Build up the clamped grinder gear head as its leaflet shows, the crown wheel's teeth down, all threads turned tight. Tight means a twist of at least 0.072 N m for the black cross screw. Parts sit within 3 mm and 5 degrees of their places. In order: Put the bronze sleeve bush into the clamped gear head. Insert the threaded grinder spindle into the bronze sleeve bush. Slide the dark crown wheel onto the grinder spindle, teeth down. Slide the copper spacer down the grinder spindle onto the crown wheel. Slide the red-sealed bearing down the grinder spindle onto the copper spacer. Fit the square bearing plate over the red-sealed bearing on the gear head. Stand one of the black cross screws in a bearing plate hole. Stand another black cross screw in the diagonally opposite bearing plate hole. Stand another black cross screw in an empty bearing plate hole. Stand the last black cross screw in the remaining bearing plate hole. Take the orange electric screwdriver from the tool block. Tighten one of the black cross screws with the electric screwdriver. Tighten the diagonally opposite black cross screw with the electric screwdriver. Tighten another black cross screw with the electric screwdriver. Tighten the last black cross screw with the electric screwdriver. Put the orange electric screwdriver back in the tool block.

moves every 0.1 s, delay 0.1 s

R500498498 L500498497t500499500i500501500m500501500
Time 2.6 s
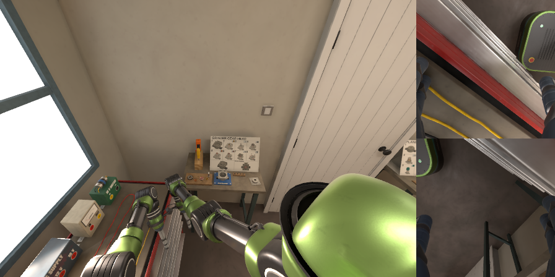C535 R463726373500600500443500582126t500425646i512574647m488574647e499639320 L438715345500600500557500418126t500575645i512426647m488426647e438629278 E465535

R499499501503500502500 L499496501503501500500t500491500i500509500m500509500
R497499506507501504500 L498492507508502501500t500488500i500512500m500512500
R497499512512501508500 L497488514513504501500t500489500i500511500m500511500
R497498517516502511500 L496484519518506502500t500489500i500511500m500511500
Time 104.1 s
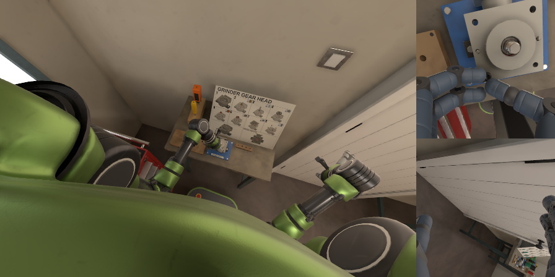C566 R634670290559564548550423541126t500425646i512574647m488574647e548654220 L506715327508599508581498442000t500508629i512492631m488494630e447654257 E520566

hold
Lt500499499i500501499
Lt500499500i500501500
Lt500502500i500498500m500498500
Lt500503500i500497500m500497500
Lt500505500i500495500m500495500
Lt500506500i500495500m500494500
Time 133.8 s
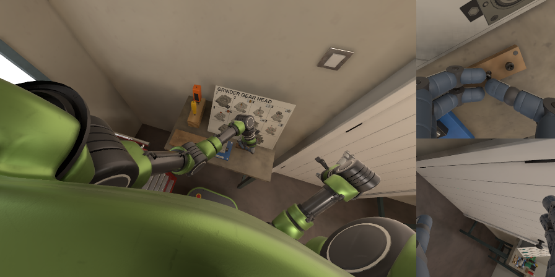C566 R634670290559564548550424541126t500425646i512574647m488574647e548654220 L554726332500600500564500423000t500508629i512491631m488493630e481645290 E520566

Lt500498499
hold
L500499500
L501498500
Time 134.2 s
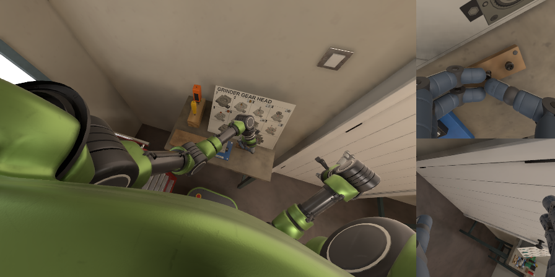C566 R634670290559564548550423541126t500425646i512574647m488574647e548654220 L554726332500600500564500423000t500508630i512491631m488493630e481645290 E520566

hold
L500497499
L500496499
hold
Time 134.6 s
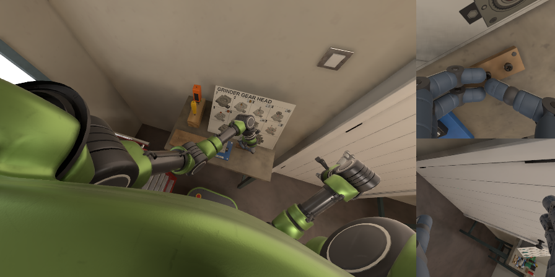C566 R634670290559564548550424541126t500425646i512574647m488574647e548654220 L554725332500600500564500423000t500508630i512492631m488494630e481645290 E520566

hold
hold
hold
L499496499
L499493499
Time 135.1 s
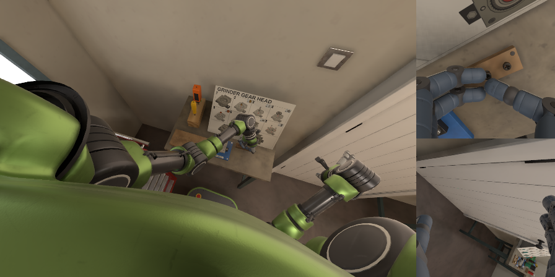C566 R634670290559564548550424541126t500425646i512574647m488574647e548654220 L554724332500600500564500423000t500508630i512492631m488494630e481645290 E520566

L498489499
L498487499500499500500
L497486499501496500500
L495486498501493500500
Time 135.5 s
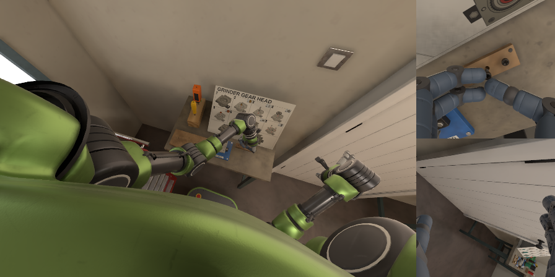C566 R634670290559564548550424541126t500425646i512574647m488574647e548654220 L554721332500600500564500423000t500508630i512492631m488494630e480645289 E520566

L489487496502488500500
L482488494502484499500
L478490492503482499500
L477491492503481499500
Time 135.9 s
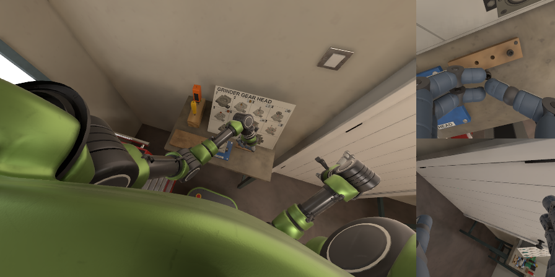C566 R634670290559564548550424541126t500425646i512574647m488574647e548654220 L550717331500600502575501433000t500508630i512492631m488494630e475648285 E520566

L478492493503481500500
L479493493503481500500
L480494493503481500500
L480494493504481500500
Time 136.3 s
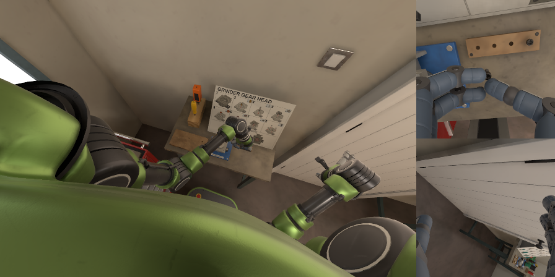C566 R634670290559564548550423541126t500425646i512574647m488574647e548654220 L543714328499600505587503451000t500508630i512492631m488494630e466652277 E520566

L480493493504481500500
L479493493504481499500
L480493492503481499500
L480493493503481499500
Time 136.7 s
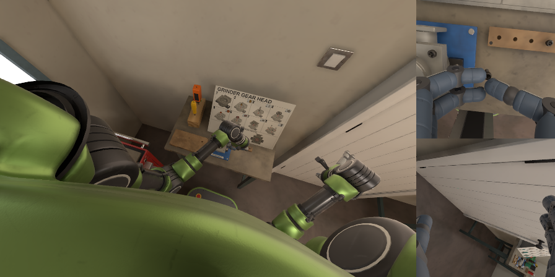C566 R634670290559564548550423541126t500425646i512574647m488574647e548654220 L537712326498600509596504472000t500508630i512492631m488494630e458654269 E520566

L480493493503481500500
L480494493503481500500
L480494493503481500500
L479494493504481500500
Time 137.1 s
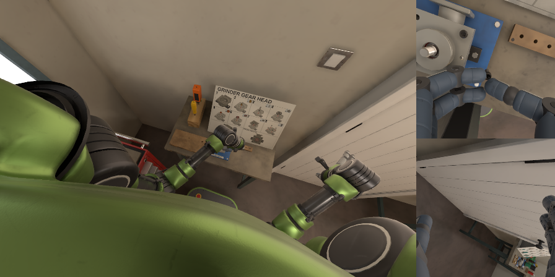C566 R634670290559564548550423541126t500425646i512574647m488574647e548654220 L530710324496599512600505497000t500508630i512492631m488494630e449655261 E520566

L478493492504481500500
L477493492504482499500
L481497493503484499500
L487501495502487500500
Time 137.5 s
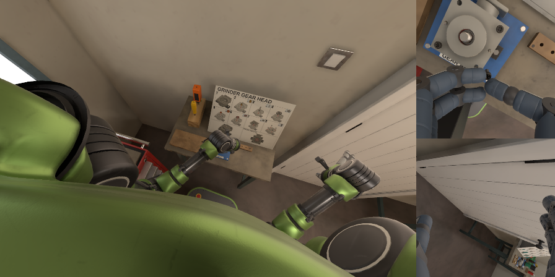C566 R634670290559564548550423541126t500425646i512574647m488574647e548654220 L523708322494599515599504516000t500508630i512492631m488494630e443654257 E520566

L493502497501491500500
hold
L499500499
hold
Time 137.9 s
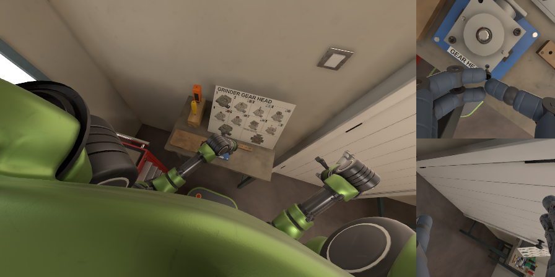C566 R634670290559564548550423541126t500425646i512574647m488574647e548654220 L521709321493599515596503526000t500508630i512492631m488494630e440654255 E520566

hold
L499500500499500499500
L499501500498500498500
L499501501497500497500
L499502500496500497500
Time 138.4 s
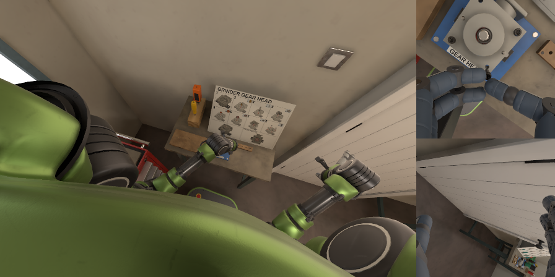C566 R634670290559564548550423541126t500425646i512574647m488574647e548654220 L521709321494599514596502526000t500508630i512492631m488494630e440654255 E520566

L499502501496500497500
L499502500496500497500
L499501500496500497500
L498501500496500497500
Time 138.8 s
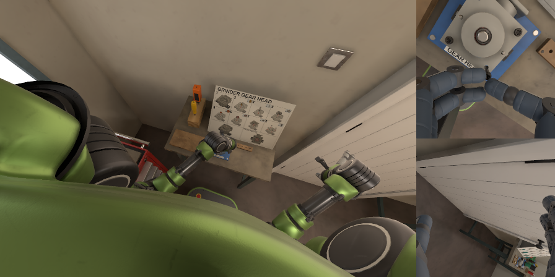C566 R634670290559564548550423541126t500425646i512574647m488574647e548654220 L521710322498600508596500526000t500508630i512492631m488494630e441654254 E520566

L498501501496500497500
L498502501496500497500
L499504500
L499505500498500498500
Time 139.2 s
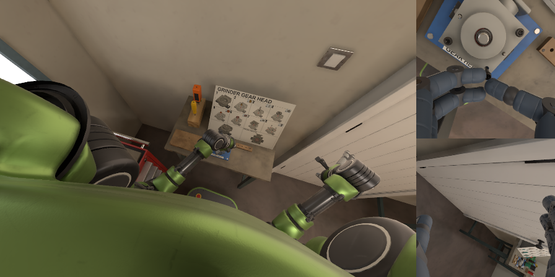C566 R634670290559564548550423541126t500425646i512574647m488574647e548654220 L520711322501600504596498526000t500508630i512492631m488494630e442654254 E520566

hold
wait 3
L499500499
L499501499
L499502499
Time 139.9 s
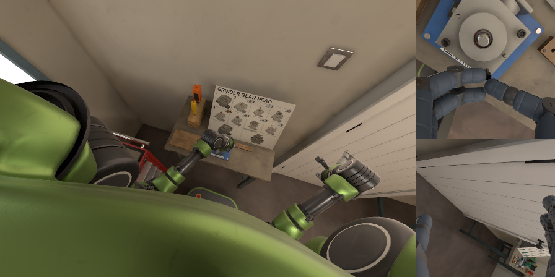C566 R634670290559564548550423541126t500425646i512574647m488574647e548654220 L521712322502600503596497526000t500508630i512492631m488494630e442654254 E520566

L499502499
L500502499
L500503499
L500503499
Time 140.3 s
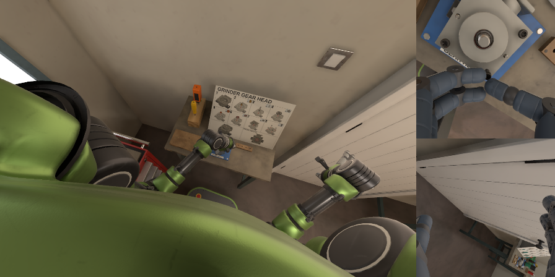C566 R634670290559564548550423541126t500425646i512574647m488574647e548654220 L520713322502600503596497526000t500508630i512492631m488494630e442654254 E520566

L499503499
hold
hold
hold
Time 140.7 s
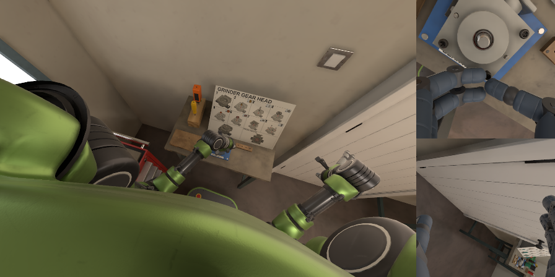C566 R634670290559564548550423541126t500425646i512574647m488574647e548654220 L520714322502600503596497526000t500508630i512492631m488494630e442654254 E520566

L500500499
L500501499
hold
L499501499t500499500
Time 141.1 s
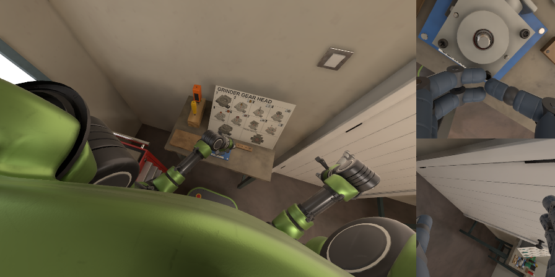C566 R634670290559564548550423541126t500425646i512574647m488574647e548654220 L521714322502600503596497526000t500508630i512492631m488494630e442654254 E520566

Li500501500
Lt500501500i500499500m500499500
Lt500502500i500497500m500497500
Lt500504500i500496500m500496500
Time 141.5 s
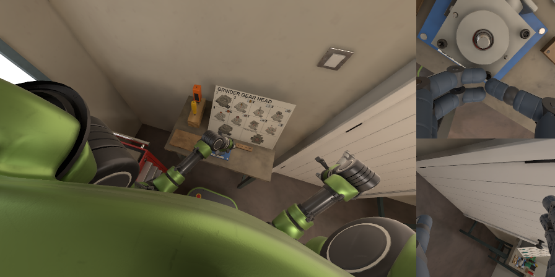C566 R634670290559564548550423541126t500425646i512574647m488574647e548654220 L521714322502600503596497526000t500508630i512492631m488493630e442654254 E520566

Lt500507500i500494500m500494500
Lm500495500
Li500498499
hold
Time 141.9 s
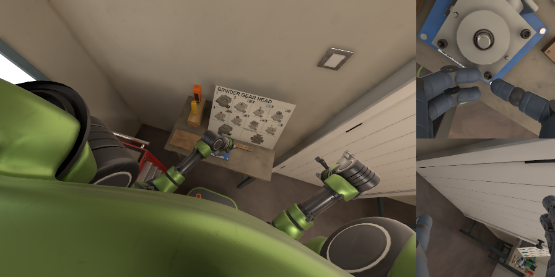C566 R634670290559564548550423541126t500425646i512574647m488574647e548654220 L521714322502600503596497526011t500515630i512486631m488487630e442654254 E520566

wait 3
L499496499
L499491499
L499486499
L501483500
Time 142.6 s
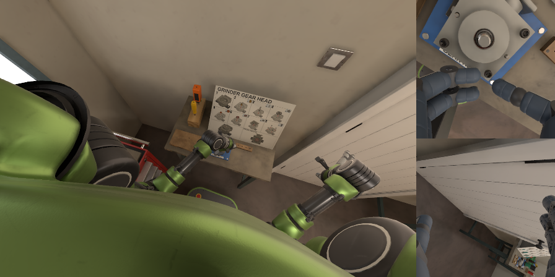C566 R634670290559564548550423541126t500425646i512574647m488574647e548654220 L520713322502600503596497526012t500515630i512486630m488486630e442654254 E520566

L509485502500503500500
L520490504500506500500
L537501508499511500500
L550511510498514500500
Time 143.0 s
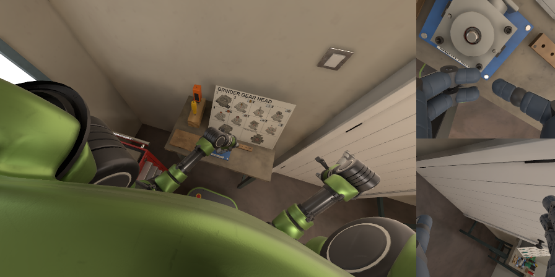C566 R634669290559564548550423541126t500425646i512574647m488574647e549654221 L526709323502600503598498521012t500515630i512486630m488486630e446654258 E520566

L559518513498516499500
L563520513498517499500
L563521513498517499500
L561520513498517500500
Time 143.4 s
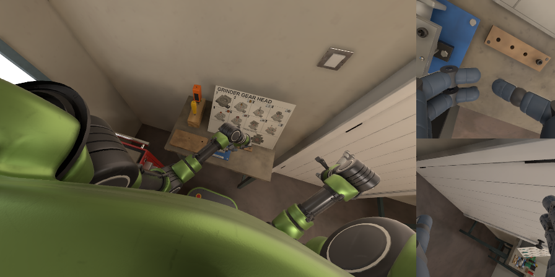C566 R634670290559564548550424541126t500425646i512574647m488574647e548654220 L544715327502600500600498504012t500515630i512486630m488486630e457654269 E520566

L552518510498515500500
L540515508499512499500
L523512503500508499500
L509509500501505500500
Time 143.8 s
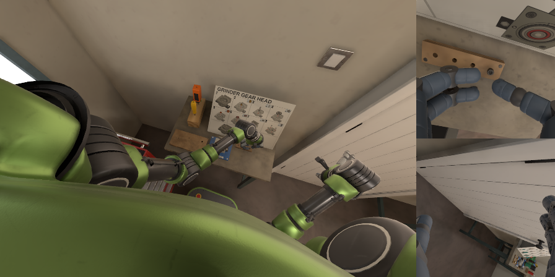C566 R634670290559564548550424541126t500425646i512574647m488574647e548654220 L561721331502600497599498487012t500515630i512486630m488486630e474649281 E520566

L499507497
L496506497501501501500
L496504497501501500500
hold
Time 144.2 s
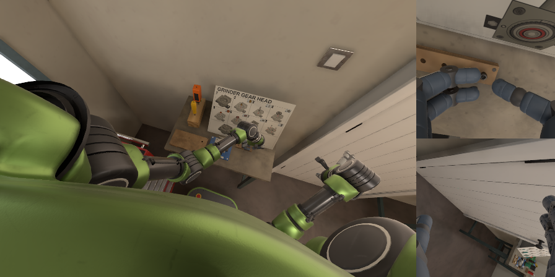C566 R634669290559564548550423541126t500425646i512574647m488574647e548654220 L562724330501600499599499484012t500515630i512486630m488486630e477648283 E520566

hold
hold
L497502499501500501500
L496504498
L496504498501501501500
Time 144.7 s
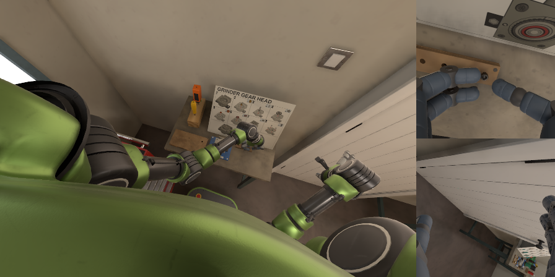C566 R634670290559564548550424541126t500425646i512574647m488574647e548654220 L561724330501600499599499483012t500515630i512486630m488486630e476649282 E520566

hold
L499501499
L499500499
hold
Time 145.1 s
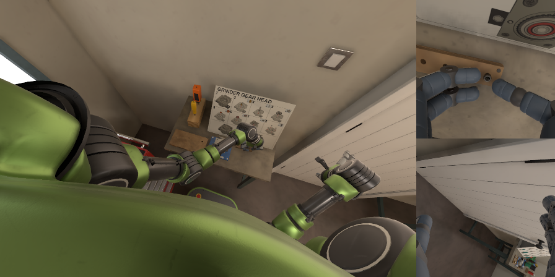C566 R634670290559564548550423541126t500425646i512574647m488574647e548654220 L561726330500600500598500483012t500515630i512486630m488486630e476649282 E520566

hold
L500497500500499499500
L501495501499499499500
L500497500
L498501499500500500500
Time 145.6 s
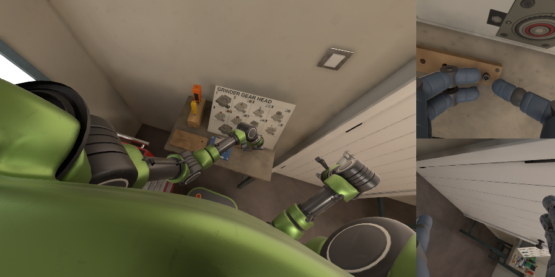C566 R634670290559564548550423541126t500425646i512574647m488574647e548654220 L561725330501600500599499483012t500515630i512486630m488486630e476649282 E520566

L497502498501501501500
hold
hold
L499500499
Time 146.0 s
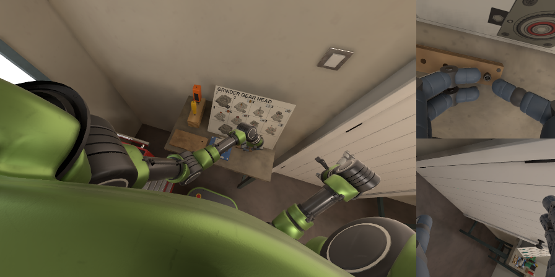C566 R634670290559564548550424541126t500425646i512574647m488574647e548654220 L561725329500600500598500483012t500515630i512486630m488486630e476649282 E520566

hold
hold
Lt500494499i500505500m500505500
hold
Lt500495500i500505500
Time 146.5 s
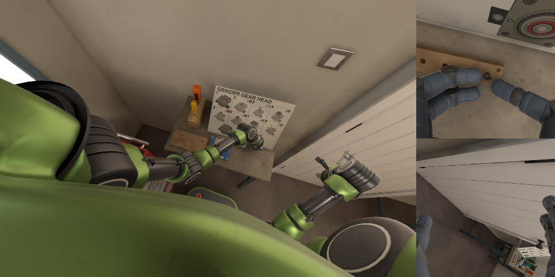C566 R634670290559564548550424541126t500425646i512574647m488574647e548654220 L561726329500600500598500483008t500513630i512488631m488488630e476649282 E520566

Lt500495500i500505500m500505500
Lt500495500i500505500m500505500
Lt500499500i500501500m500500501
Lt500500499m500499500
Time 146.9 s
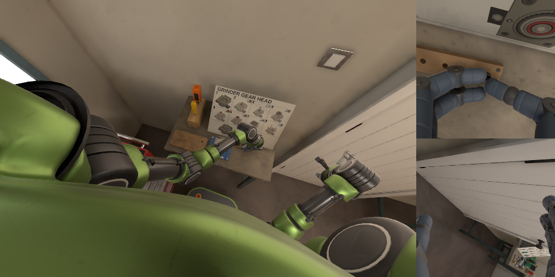C566 R634670290559564548550423541126t500425646i512574647m488574647e548654220 L561725329500600500598500483000t500508630i512492632m488494630e476649282 E520566

hold
Lt500498499i500503499m500501499
hold
hold
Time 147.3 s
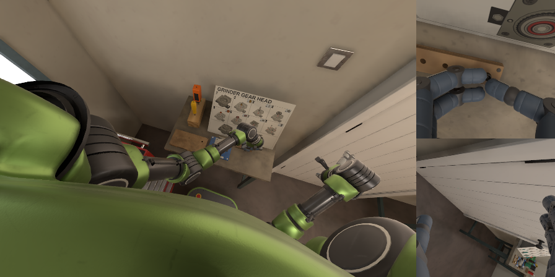C566 R634670290559564548550424541126t500425646i512574647m488574647e548654220 L561725329500600500598500483000t500508629i512492631m488493630e476649282 E520566

L499499499
hold
L499498499
L499497499
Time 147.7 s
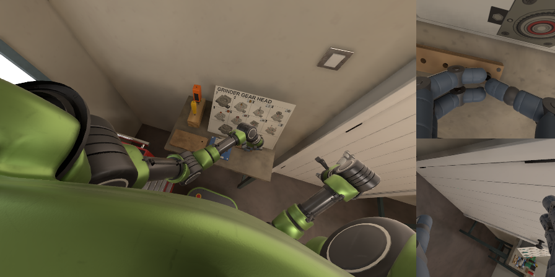C566 R634670290559564548550424541126t500425646i512574647m488574647e548654220 L561725329500600500598500483000t500508629i512492631m488494630e476649282 E520566

L499496499
L499496500
hold
hold
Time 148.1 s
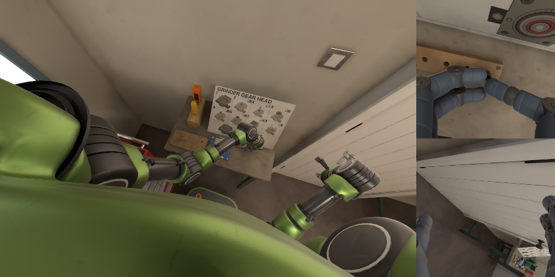C566 R634670290559564548550423541126t500425646i512574647m488574647e548654220 L561724329500600500598500482000t500508629i512492632m488494630e476649282 E520566

hold
hold
L499496499
L499493499
L499489499
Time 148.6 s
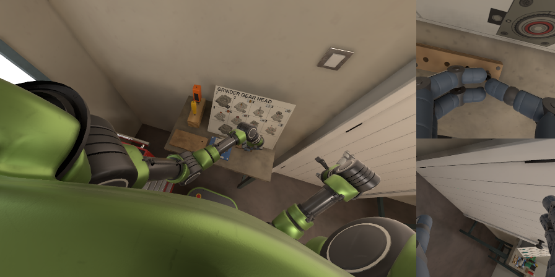C566 R634670290559564548550424541126t500425646i512574647m488574647e548654220 L561724329500600500598500483000t500508629i512492632m488494630e476649282 E520566

L498486499
L493481501499498499500
L486476503498495499500
L474472506497493499500
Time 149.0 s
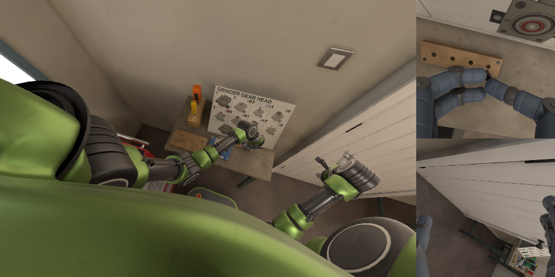C566 R634670290559564548550424541126t500425646i512574647m488574647e548654220 L560719330500600500599500483000t500508629i512492632m488494630e475649281 E520566

L464471508496492500500
L456474510496492499500
L451478510495491499500
L449485511495490499500
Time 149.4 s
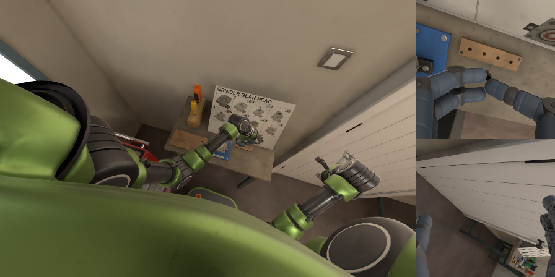C566 R634670290559564548550423541126t500425646i512574647m488574647e548654220 L548710332502600495600498493000t500508629i512492632m488494630e467652278 E520566

L448491511495490499500
L447496512495491499500
L447499512496491499500
L446500512496491499500
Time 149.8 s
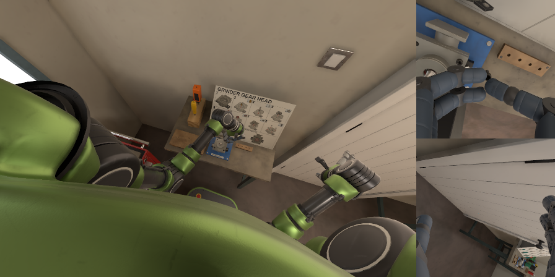C566 R634670290559564548550423541126t500425646i512574647m488574647e548654220 L531707336504599490600496504000t500508629i512492632m488494630e459654274 E520566

L448501511496491499500
L454503510496491499500
L463505508497493499500
L477504505498495500500
